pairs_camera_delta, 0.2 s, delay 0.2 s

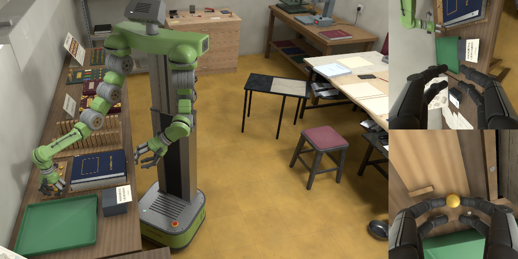R -728 334 1627, 1 84 54, 100 2 -5, 21, tips 18 -18 130, 18 19 130, -18 17 130, -18 -17 130. L -242 143 1397, -73 62 29, 66 53 53, 20, tips 18 18 147, 18 -18 146, -18 -18 146, -18 18 147. Base. Camera 1208, -1 -81 -58

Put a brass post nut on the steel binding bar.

R: position x=+0 y=-8 z=-4 rotation rx=-0.1 ry=+0.0 rz=-0.1 grip=-16 thumb thumb_x=+0 thumb_y=+5 thumb_z=-2 index index_x=+0 index_y=-8 index_z=-3 middle middle_x=+0 middle_y=-7 middle_z=-3 ring ring_x=+0 ring_y=+7 ring_z=-3 | L: position x=-1 y=+0 z=+0 rotation rx=+0.0 ry=+0.0 rz=-0.1 grip=-1 thumb thumb_x=+0 thumb_y=+0 thumb_z=+0 index index_x=+0 index_y=+1 index_z=+1 middle middle_x=+0 middle_y=+1 middle_z=+1 ring ring_x=+0 ring_y=+0 ring_z=+0
